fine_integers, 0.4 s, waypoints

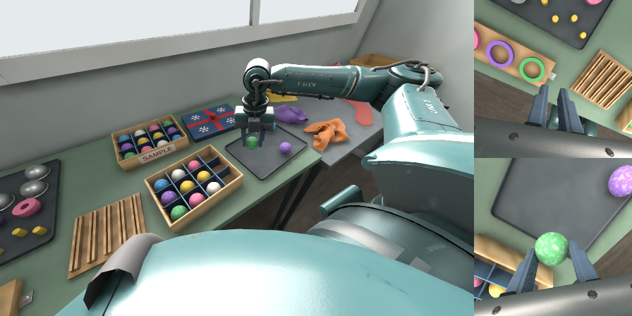R 413 -275 101, -1 -1 -100, -56 -83 1, 44. L 370 379 224, 0 0 -100, 33 -94 0, 15. Base. Head -29 48. Camera 98 -39 456, 58 -33 -74, -49 -87 0
41269,-27458,10095,29929,-9112,-105,4355,36996,37912,22403,-30962,-5267,44,1473,0,0,0,-5141,8368

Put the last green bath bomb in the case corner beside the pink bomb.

45857,-17766,10015,29934,-9133,-109,4070,37001,37913,22392,-30971,-5268,46,1473,3,-15,-3,-5123,8368
